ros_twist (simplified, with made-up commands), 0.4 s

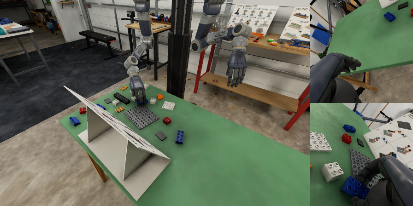R 455 -70 27, 24 19 -95, 73 61 31, 27, tips 15 25 124, 23 67 125, 6 67 125, -10 40 64, -21 39 58. L 289 371 164, 0 0 -100, -99 -11 0, 96, tips 15 12 123, 21 -106 124, 4 -106 125, -13 -107 122, -28 -104 102. Base. Camera 1061 266 563, -71 -30 -63, -37 93 -2

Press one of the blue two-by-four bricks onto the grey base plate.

right_twist: {linear: {x: 0.000, y: 0.001, z: 0.006}, angular: {x: 0.00, y: 0.00, z: 0.00}}
right_gripper: {position: 0.011}
right_thumb: {thumb_x: 0.003, thumb_y: 0.026, thumb_z: -0.013}
right_index: {index_x: -0.001, index_y: -0.016, index_z: -0.007}
right_middle: {middle_x: -0.001, middle_y: -0.014, middle_z: -0.008}
right_ring: {ring_x: 0.000, ring_y: 0.000, ring_z: -0.006}
right_little: {little_x: 0.002, little_y: 0.003, little_z: -0.006}
left_twist: {linear: {x: 0.000, y: 0.000, z: 0.000}, angular: {x: 0.00, y: 0.00, z: 0.00}}
left_gripper: {position: 0.096}
left_thumb: {thumb_x: 0.000, thumb_y: 0.000, thumb_z: 0.000}
left_index: {index_x: 0.000, index_y: 0.000, index_z: 0.000}
left_middle: {middle_x: 0.000, middle_y: 0.000, middle_z: 0.000}
left_ring: {ring_x: 0.000, ring_y: 0.000, ring_z: 0.000}
left_little: {little_x: 0.000, little_y: 0.000, little_z: 0.000}
cmd_vel: {linear: {x: 0.000, y: 0.000}, angular: {z: 0.000}}
